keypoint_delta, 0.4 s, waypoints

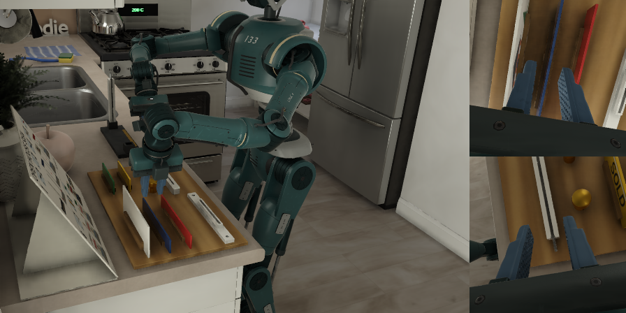R -202 580 1449, 27 78 -57, -90 -1 -43, 34. L -159 574 1093, -14 94 32, 91 -1 42, 26. Base. Camera 696, 2 40 92, 100 -6 0

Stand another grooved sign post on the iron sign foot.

R514521478513469470513468470 L500500500
